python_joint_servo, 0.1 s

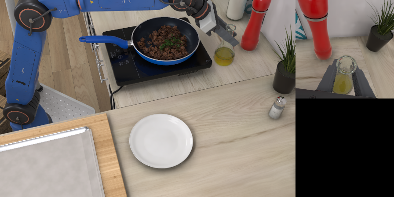R joints -28 17 71 2 45 -2, 1060 351 1013, 64 36 -68, 49 -87 0, 34. Camera 1247 -604 1801, -31 55 -77, 87 49 0
arm.servo_j([-0.484, 0.292, 1.234, 0.029, 0.793, -0.035])
arm.gripper.move(0.034)

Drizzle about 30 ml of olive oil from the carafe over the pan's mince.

arm.servo_j([-0.483, 0.293, 1.235, 0.030, 0.793, -0.035])
arm.gripper.move(0.024)
